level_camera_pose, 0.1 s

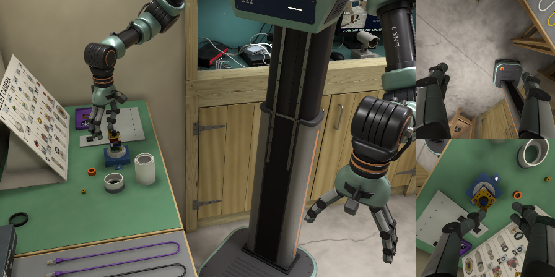R -299 665 1120, -1 100 0, -47 0 -88, 45, tips 0 -8 146, 12 54 147, -12 54 146. L 272 539 543, 0 100 0, -82 0 58, 126, tips 0 75 145, 12 -74 147, -12 -74 147. Base. Camera 1627, 1 53 85, 100 -3 0
R425666530499600500453500412045t500500500i500500500m500500500 L568635386500600500418500558126t500500500i500500500m500500500 B500500500

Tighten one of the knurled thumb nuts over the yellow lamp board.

R423664532500600500452500412046t500500497i500499500
